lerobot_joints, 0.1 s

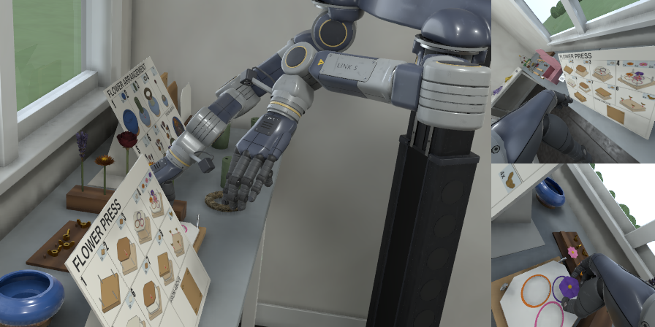R joints 32 48 -87 86 14 -72 56, 542 -102 67, 0 -11 -99, 100 0 0, 26, tips 15 18 124, 15 75 125, 6 43 71, -10 41 64, -21 40 58. L joints 50 97 -93 120 58 -92 104, 451 211 266, 1 -1 -100, -84 -54 0, 96, tips 15 12 123, 21 -106 124, 4 -106 125, -13 -107 122, -28 -104 102. Torso joints 648. Base. Camera 879 1170 730, -37 -85 -37, -93 36 9
{"right_j1.pos": 32.2, "right_j2.pos": 47.9, "right_j3.pos": -87.3, "right_j4.pos": 85.9, "right_j5.pos": 13.9, "right_j6.pos": -72.1, "right_j7.pos": 56.5, "right_grip.pos": 27, "right_thumb_x.pos": 15.1, "right_thumb_y.pos": 18.2, "right_thumb_z.pos": 124.2, "right_index_x.pos": 15.3, "right_index_y.pos": 75.4, "right_index_z.pos": 125.2, "right_middle_x.pos": 6.1, "right_middle_y.pos": 43.4, "right_middle_z.pos": 71.4, "right_ring_x.pos": -10.0, "right_ring_y.pos": 40.6, "right_ring_z.pos": 63.9, "right_little_x.pos": -21.4, "right_little_y.pos": 39.8, "right_little_z.pos": 57.7, "left_j1.pos": 50.0, "left_j2.pos": 97.0, "left_j3.pos": -92.7, "left_j4.pos": 119.9, "left_j5.pos": 58.3, "left_j6.pos": -91.9, "left_j7.pos": 103.8, "left_grip.pos": 100, "left_thumb_x.pos": 15.0, "left_thumb_y.pos": 12.0, "left_thumb_z.pos": 123.1, "left_index_x.pos": 21.1, "left_index_y.pos": -105.6, "left_index_z.pos": 124.2, "left_middle_x.pos": 4.0, "left_middle_y.pos": -106.2, "left_middle_z.pos": 125.3, "left_ring_x.pos": -12.6, "left_ring_y.pos": -106.9, "left_ring_z.pos": 121.5, "left_little_x.pos": -28.2, "left_little_y.pos": -104.4, "left_little_z.pos": 102.2, "t1.pos": 647.6, "forward.pos": 0.0, "left.pos": 0.0, "turn_left.pos": 0.0}

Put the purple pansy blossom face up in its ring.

{"right_j1.pos": 32.3, "right_j2.pos": 47.5, "right_j3.pos": -87.6, "right_j4.pos": 85.4, "right_j5.pos": 13.5, "right_j6.pos": -71.4, "right_j7.pos": 56.6, "right_grip.pos": 24, "right_thumb_x.pos": 15.6, "right_thumb_y.pos": 20.1, "right_thumb_z.pos": 124.0, "right_index_x.pos": 15.7, "right_index_y.pos": 74.3, "right_index_z.pos": 124.9, "right_middle_x.pos": 6.1, "right_middle_y.pos": 43.4, "right_middle_z.pos": 71.3, "right_ring_x.pos": -10.1, "right_ring_y.pos": 40.6, "right_ring_z.pos": 64.1, "right_little_x.pos": -21.1, "right_little_y.pos": 39.3, "right_little_z.pos": 58.1, "left_j1.pos": 50.0, "left_j2.pos": 97.0, "left_j3.pos": -92.7, "left_j4.pos": 119.9, "left_j5.pos": 58.3, "left_j6.pos": -91.9, "left_j7.pos": 103.8, "left_grip.pos": 100, "left_thumb_x.pos": 15.0, "left_thumb_y.pos": 11.9, "left_thumb_z.pos": 123.1, "left_index_x.pos": 21.1, "left_index_y.pos": -105.6, "left_index_z.pos": 124.3, "left_middle_x.pos": 4.0, "left_middle_y.pos": -106.2, "left_middle_z.pos": 125.3, "left_ring_x.pos": -12.6, "left_ring_y.pos": -106.9, "left_ring_z.pos": 121.5, "left_little_x.pos": -28.2, "left_little_y.pos": -104.4, "left_little_z.pos": 102.2, "t1.pos": 647.6, "forward.pos": -0.3, "left.pos": 0.0, "turn_left.pos": 0.0}
